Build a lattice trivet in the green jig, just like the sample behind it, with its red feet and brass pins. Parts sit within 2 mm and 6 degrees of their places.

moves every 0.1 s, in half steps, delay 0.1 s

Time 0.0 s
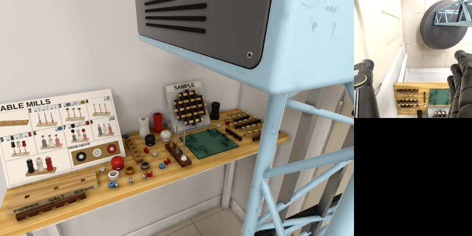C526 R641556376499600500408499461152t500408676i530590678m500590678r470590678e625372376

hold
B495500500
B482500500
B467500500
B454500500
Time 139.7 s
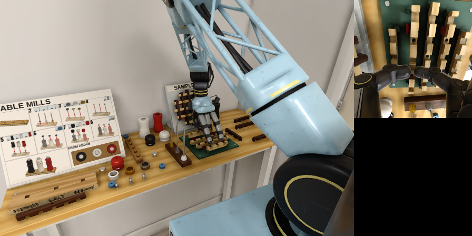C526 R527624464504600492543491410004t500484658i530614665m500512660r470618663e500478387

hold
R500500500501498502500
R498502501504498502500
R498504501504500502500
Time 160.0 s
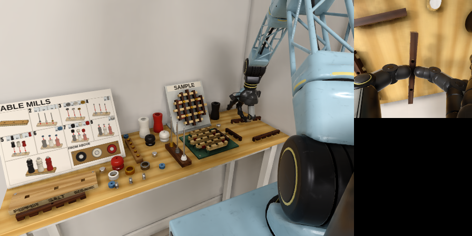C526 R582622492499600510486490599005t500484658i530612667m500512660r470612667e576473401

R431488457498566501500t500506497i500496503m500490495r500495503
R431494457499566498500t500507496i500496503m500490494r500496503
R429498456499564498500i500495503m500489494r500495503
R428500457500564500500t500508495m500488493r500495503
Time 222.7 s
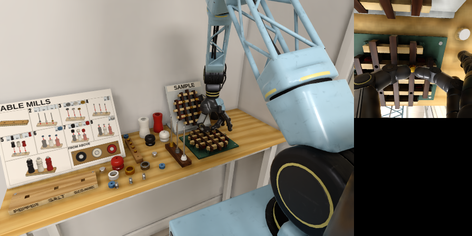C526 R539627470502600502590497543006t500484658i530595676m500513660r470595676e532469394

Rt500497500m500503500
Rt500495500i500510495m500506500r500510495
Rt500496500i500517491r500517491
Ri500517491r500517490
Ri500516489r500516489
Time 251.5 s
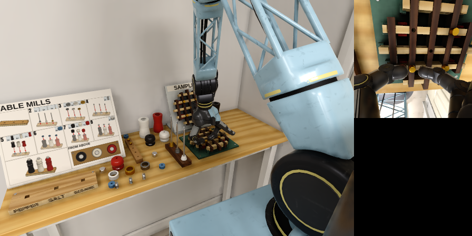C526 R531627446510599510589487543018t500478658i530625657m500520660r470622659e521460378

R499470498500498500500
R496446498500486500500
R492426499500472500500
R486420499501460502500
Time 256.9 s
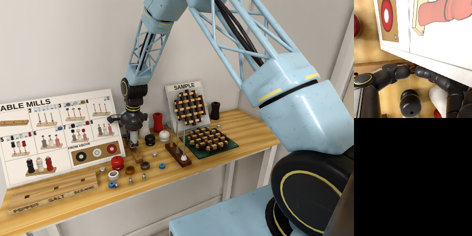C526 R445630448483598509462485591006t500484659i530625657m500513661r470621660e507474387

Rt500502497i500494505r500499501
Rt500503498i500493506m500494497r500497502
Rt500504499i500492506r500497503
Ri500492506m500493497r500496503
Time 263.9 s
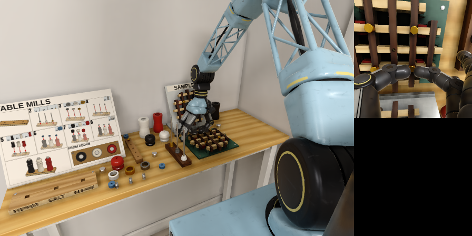C526 R523626462495599484410489457005t500483658i530594676m500512661r470595677e562473402

hold
Rt500498500m500502499
Rt500496500i500512494m500505500r500512493
Rt500494500i500517491m500507500r500517491
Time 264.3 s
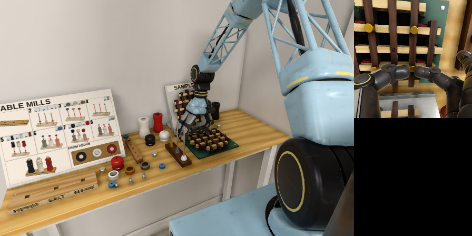C526 R523626462495599484410489457008t500482658i530594676m500513660r470595676e562473402

Rt500496500i500521488m500506500r500521487
Rt500498500i500515490r500516489
Ri500512492r500513490
Ri500509493r500509493
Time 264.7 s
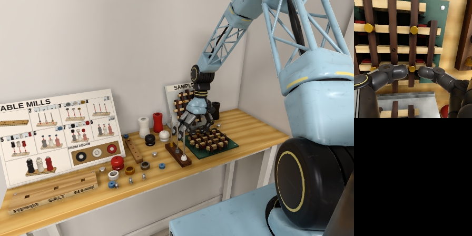C526 R523626462495599484410489457018t500478658i530616664m500519660r470617663e562473402

Ri500507495r500506495
hold
Ri500504496
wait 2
R500486500i500504496
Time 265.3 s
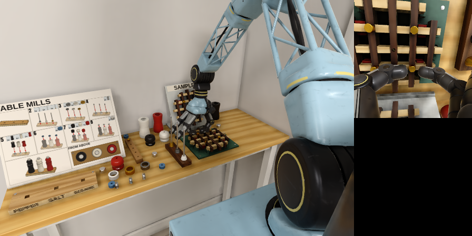C526 R523626462495599484410489457018t500478658i530622659m500519660r470624657e562473402

R500468500i500503497
R502440499
R500418500
R500400500
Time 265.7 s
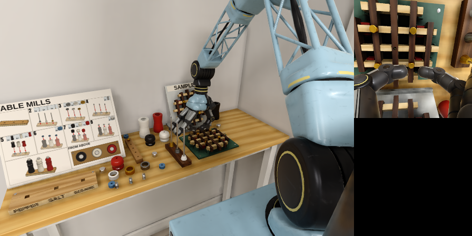C526 R523617462495599485410489457019t500478658i530621660m500519660r470624657e563467396

R497392500i500503497
R492394499501492502500
R482404497503480500500
R459434496504462502500i500503497
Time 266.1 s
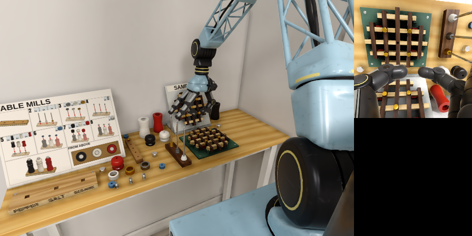C526 R522598462495599486411489455019t500478658i530620661m500519660r470624657e564460388

R439466494507450502500
R429488495508444503500i500503497
R425494494508444506500i500503497
R428498494508444506500i500506494
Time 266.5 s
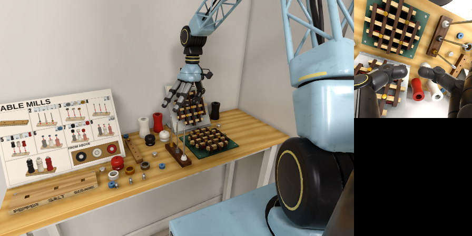C526 R511588461497599489431491428019t500478658i530618662m500519660r470624657e562457384

R429500495507444508500
R428500494507444508500
R428500494506444510500
R428500494506444510500
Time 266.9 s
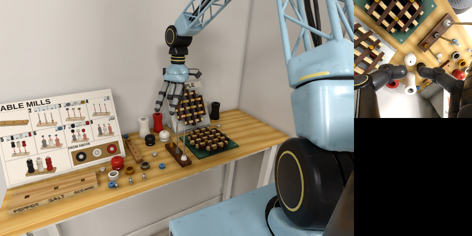C526 R494588460496600493472492404019t500478658i530619662m500519660r470624657e559460388

R429500495504444510500
R428502494502444511500
R429504495502444511500
R428506494501444510500
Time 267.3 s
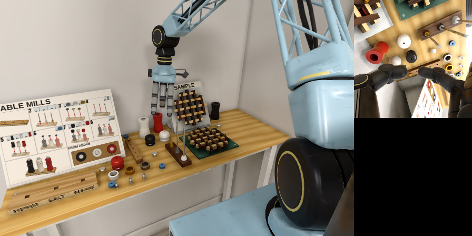C526 R480588459491599493509494401019t500478658i530619662m500519660r470624657e559463392

R422512493501448510500
R411526495499466508500
R405538495498484504500
R406554492
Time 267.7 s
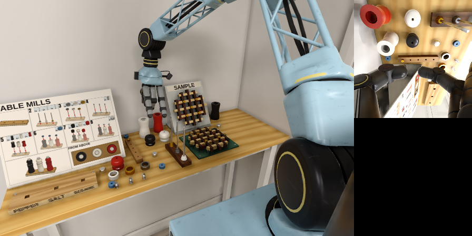C526 R461592457488599489545495411019t500478658i530619662m500519660r470624657e552475404

R416568491501500502500
R437584494
R452594497
R470598499
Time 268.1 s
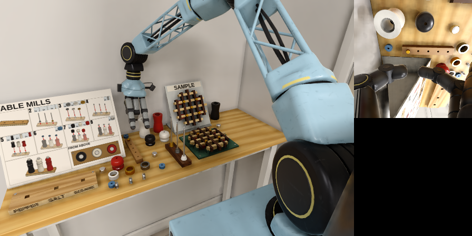C526 R445607456488599488546495412019t500478658i530619662m500519660r470624657e539486411

R483590499
R494568500
R500544500
R502520499
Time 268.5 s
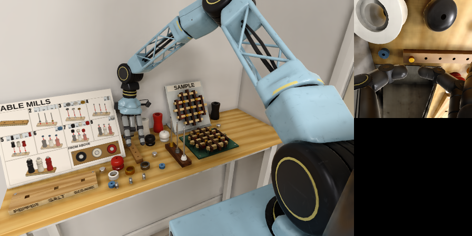C526 R441623456488599488546495411019t500478658i530619662m500519660r470624657e535493415

hold
hold
R501500502
hold
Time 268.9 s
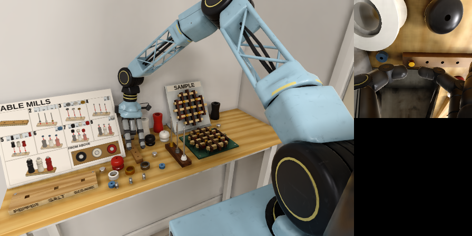C526 R441626455487599489546496411019t500478658i530619662m500519660r470624657e535494416

hold
R500508500
R498516501500498500500
R500522503
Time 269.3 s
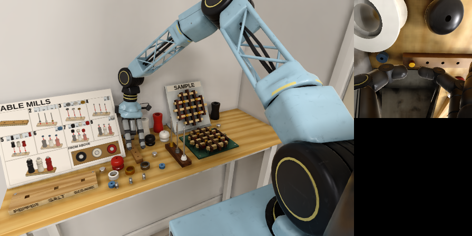C526 R441627456487599489546496411019t500478658i530619662m500519660r470624657e535496416

R501520502
R502514499
hold
hold
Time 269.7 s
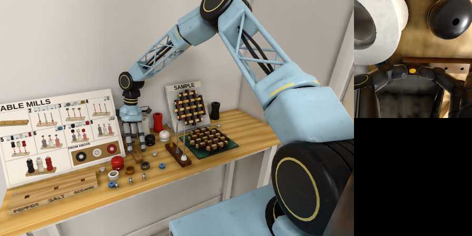C526 R441631456488599489547496412019t500478658i530619662m500519660r470624657e534497417

R500498500
Rt500502500m500498500
Rt500505500m500495500
R499498498t500505500m500495500
Rt500505500m500495500
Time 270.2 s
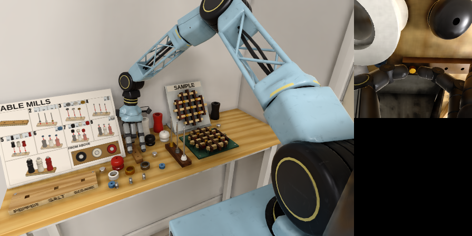C526 R441631456487599489547496412014t500480658i530619662m500517660r470624657e534497417

Rt500504500m500495500
Rt500504500m500495500
Rt500499499m500499499
Rt500501498i500504496m500496497r500498502
Ri500501499m500495496r500493506
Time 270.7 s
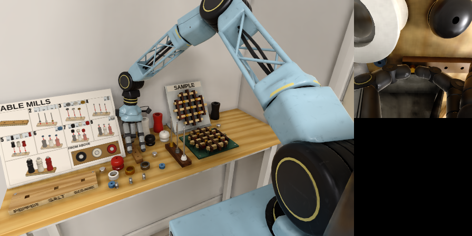C526 R441630456487599489547496412006t500484659i530619662m500513661r470624657e534497417

Rt500503499i500499500m500495498
Rt500503499i500499501r500493506
Ri500499500r500493505
Rt500504498i500499500m500494497r500493505
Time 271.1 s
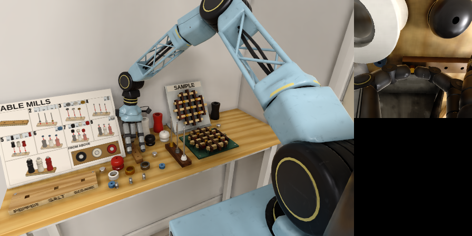C526 R441630456487599489547496412006t500483658i530614666m500512660r470618663e534497417

Ri500498502m500493497
Rt500505498i500492505r500492505
R500496500i500492505r500492505
R500488500i500492505r500492505
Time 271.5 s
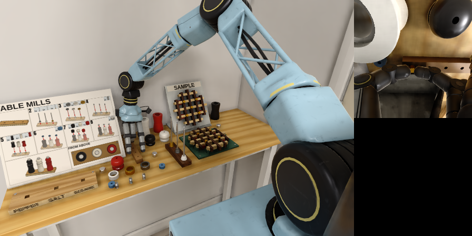C526 R441630456487599489547496412005t500483658i530610668m500512660r470609669e534497417

R500478500t500505497i500492505r500492504
R500470500i500492505r500494503
R500466500i500494503m500492496r500495503
R501458502r500495502
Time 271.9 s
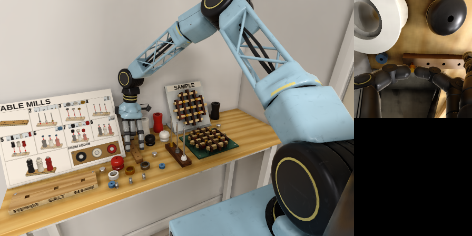C526 R441626456487599489547496412005t500484658i530602673m500512660r470601674e535495416

R503438500500504500500
R506416500500510500500i500497501
R513400499500520500500
R523396499500530500500
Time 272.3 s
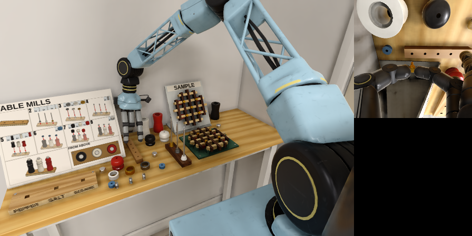C526 R442614456487599490544496410005t500484658i530598675m500512660r470595676e538488412

R534400499500536500500
R547406499499536498500
R564422500497536500500
R579438500497536500500
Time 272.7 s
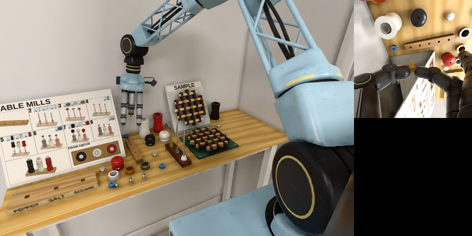C526 R450590456485599494517497402005t500484658i530596676m500512660r470595676e547469398

R595460499500536500500
R601476500500536500500
R603490500497538500500
R605498501497538500500
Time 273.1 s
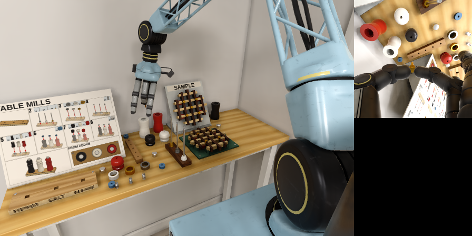C526 R470583456483599499490497401005t500484658i530596676m500512660r470595676e557458386

R605500501499536498500
R603498500500536500500
R605500501500536500500
R605500501499536498500
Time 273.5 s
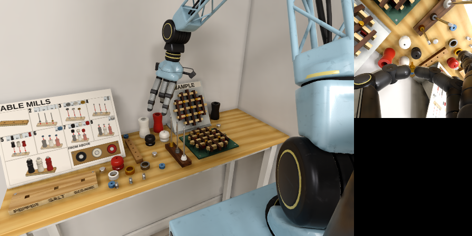C526 R489582456483599502466496406005t500484658i530596676m500512660r470595676e563453378

R605500501499536498500
R603500503500536497500
R603510503500538497500
R597524505499538498500
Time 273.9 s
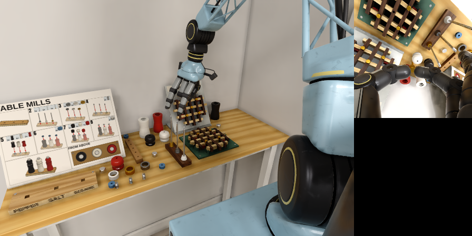C526 R512583457485599507442496419005t500484658i530596676m500512660r470595676e569448369

R585550503500536500500
R568572502500536500500
R545590500500536500500
R530600501500534497500
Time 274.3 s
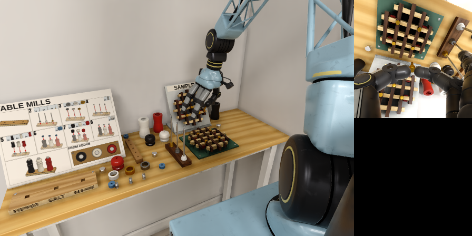C526 R530592458487599510422496438005t500484658i530596676m500512660r470595676e572448369

R518600500500528497500
R509592498502518499500
R503570500502510499500
R500546500
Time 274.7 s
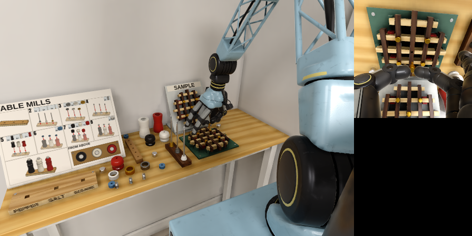C526 R535615458490599512410496456005t500484658i530596676m500512660r470595676e569457383

R497522500
R499508498
hold
hold
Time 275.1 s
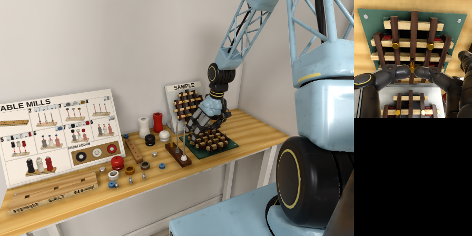C526 R535619458490599513410497457005t500484658i530596676m500512660r470595676e568458385

Ri500506497r500505497
Rr500506497
hold
R500500500501500502500i500506497r500506497
Ri500506497r500506497
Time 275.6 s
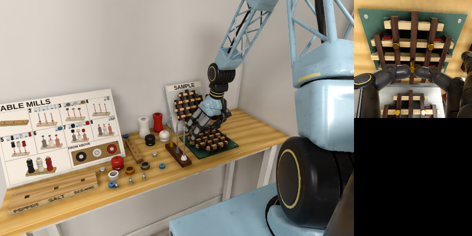C526 R535619458490599513410497456005t500484658i530601673m500512660r470601673e568458385

Ri500506497
Ri500505497r500505497
Ri500505497r500505497
hold
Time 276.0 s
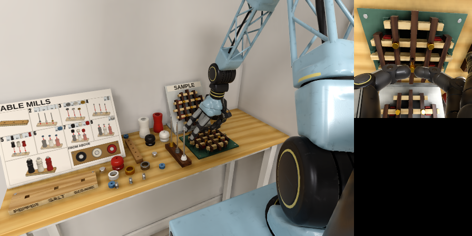C526 R535619458490599513410497456005t500484658i530609669m500512660r470608669e568458385

hold
Re492500499
R499502498497500500500
R499504498
R500508500499500498500
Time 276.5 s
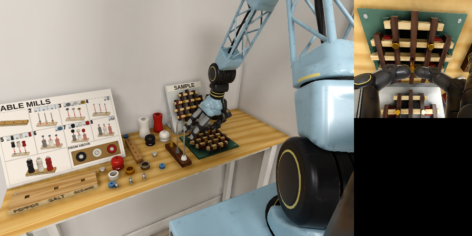C526 R535619458490599512410496456005t500484658i530611668m500512660r470610668e567458385

R500508500
R497510500
R500510500
R502510499
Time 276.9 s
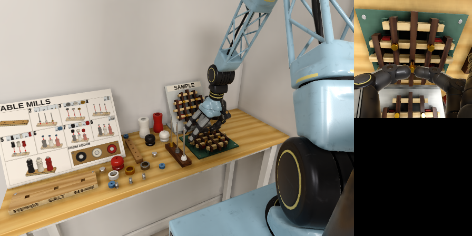C526 R534621458490599512410497456005t500484658i530611668m500512660r470610668e566459387

R502510499
R500510500
R500510500
R500510500
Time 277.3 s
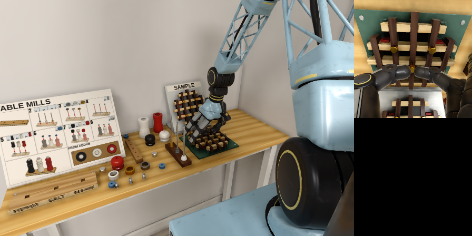C526 R535623458490599512410497456005t500484658i530611668m500512660r470610668e566460388

R500510500
R500508500
R500508500
R500510500
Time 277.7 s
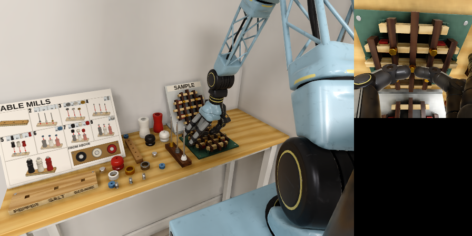C526 R535625458491599512410497457005t500484658i530611668m500512660r470610668e566461389

R500508500
hold
R500500500
hold
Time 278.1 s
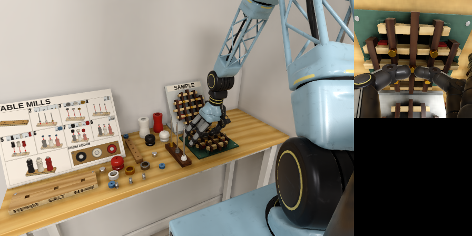C526 R535627458491599512410497457005t500484658i530611668m500512660r470610668e566462390

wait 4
Rt500503498i500503498m500495498r500503498
Rt500501500i500501500m500499500r500501500
Rt500499500i500499500m500501500r500499500
Ri500498501r500498501
Rt500498500m500502500
Rt500498500m500502500
